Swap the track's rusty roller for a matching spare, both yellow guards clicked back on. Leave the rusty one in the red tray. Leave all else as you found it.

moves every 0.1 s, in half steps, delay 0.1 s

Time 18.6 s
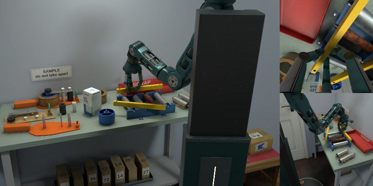C523 R491661650500600500535500406019t500484655i517510655m484509655e544627594

R448488457500466503500t500529484
R442502449501460504500t500531481
R452512456501468504500t500532479
R471516472500480503500
R488512487498490501500
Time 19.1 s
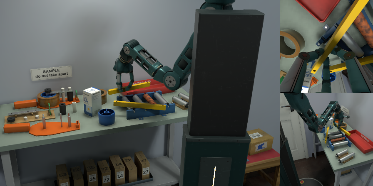C523 R479659640497600500559502419019t500484655i517510655m484509655e541627591

R496506498498496501500
hold
hold
R500504500498500497500
R501508502494498495500
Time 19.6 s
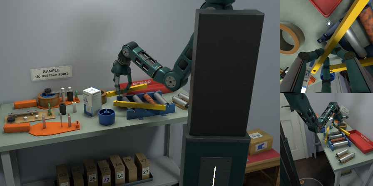C523 R477661639496600499563502422019t500484655i517510655m484509655e541627591

R501516504492498493500
R501522504494498495500
R500522503496500495500
R500518500
R499510498
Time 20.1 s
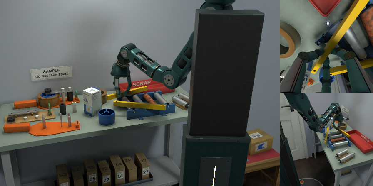C523 R477665639501600494564494423019t500484655i517510655m484509655e539625593

R502506499
R500502500
hold
R500500500
hold
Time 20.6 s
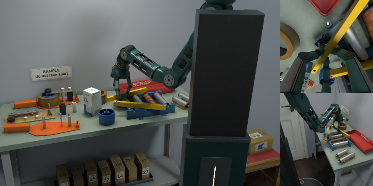C523 R477667639502600494563494423019t500484654i517510655m484509655e539625593

Rt500508497i494496497m511494495
Rt500503499i498499499m504498498
Rt500500499i501500500m499500500
Rt500500499i502501500m498501500
Rt500500499i502501500m498501500
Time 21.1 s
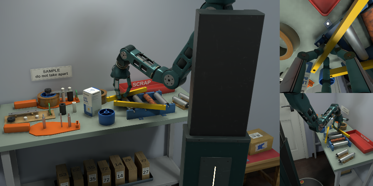C523 R477667639502600494563494423020t500482655i516510655m484509654e539625593

Rt500500499i503502500m497501500
Rt500496499i505503500m495503500
Rt500491498i509505499m491505499
Rt500487498i511506498m489506498
Rt500486498i512507498m488507498
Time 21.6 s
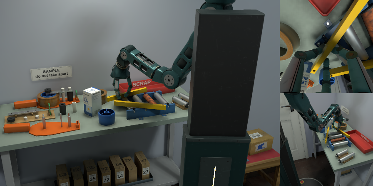C523 R477667639502600494563494423032t500477654i522512654m479512654e540625593

Rt500491499i507504499m492504499
Rt500496500
hold
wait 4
R500494500
R500486500
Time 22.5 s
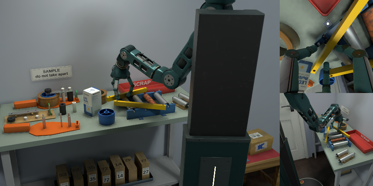C523 R477667639502600494563494423056t500464652i532518653m468518652e539625593

R500474500497504502500
R503468500493512508500
R508466501486528518500
R514470502478546527500
R522478503468562534500
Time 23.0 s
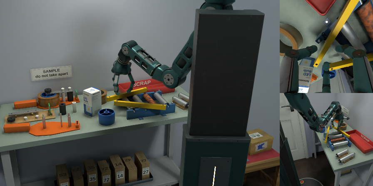C523 R477660639495599489556494417056t500464652i532518653m468518652e540625594

R527484502462574539500
R528490501457578540500
R528492501456580538500
R530496500455580536500
R530496500452580536500
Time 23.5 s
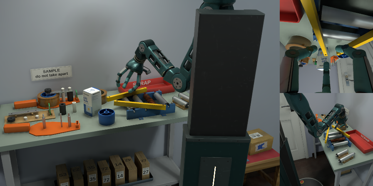C523 R483656639450583475500472404056t500464652i532518653m468518652e552630592

R530498497451578534500
R530498497450578533500
R530500497448578531500
R530500497447578530500
R529500496446578528500
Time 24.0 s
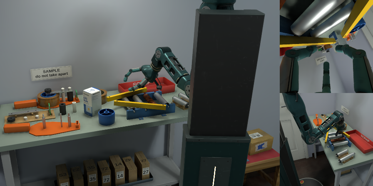C523 R490654639416554495458429444056t500464652i532518653m468518652e565635581

R529498496445578526500
R530498497444578525500
R530500497442578523500
R530502497444578522500
R530502497443578520500
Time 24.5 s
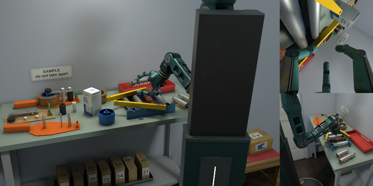C523 R498654639415540534464409518056t500464652i532518653m468518652e573636570

R532504499442578519500
R531504502440578517500
R530506500439578516500
R528506501438576514500
R528508501437576510500
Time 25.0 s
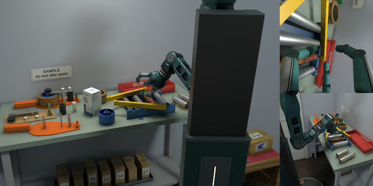C523 R506655640440553560506428569056t500464652i532518653m468518652e575636566

R528512504438576507500
R525514504435576504500
R524516505433574500500
R519518506432572496500
R516522505431568492500
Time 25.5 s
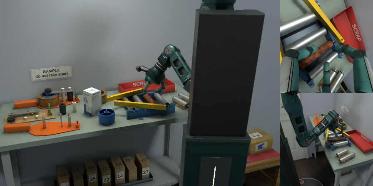C523 R515659640479586546567478571056t500464652i532518653m468518652e569636576

R512526506437558490500
R506530505448546491500
R504534502467530492500
R503536500482516496500
R503536500
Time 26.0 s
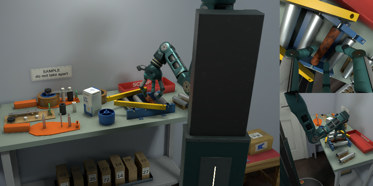C523 R518667640499600503593500537056t500464652i532518653m468518652e563633590

R502534499
R502526499
R500516500500500500500
R500508500
hold
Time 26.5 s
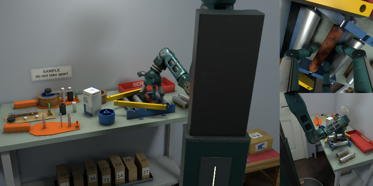C523 R518674640500600500594500534056t500464652i532518653m468518652e564633589

R500500500
hold
Rt500510500i491495500m509495500
Rt500517500i489494500m511494500
Rt500515500i489494500m511494500
Rt500517499i493496500m507496500
